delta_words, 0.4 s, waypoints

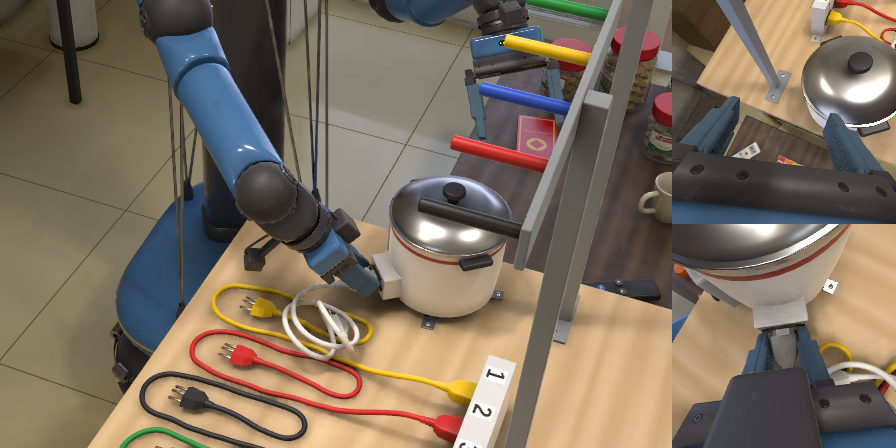R 82 1045 1106, 58 79 21, 31 2 -95, 31. L 288 875 1235, 18 70 -69, -95 32 7, 94. Camera 1094, 3 65 76, 100 -4 0

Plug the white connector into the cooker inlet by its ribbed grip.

R left 22 down 6 near 7 tipaway 0 open 1 L right 0
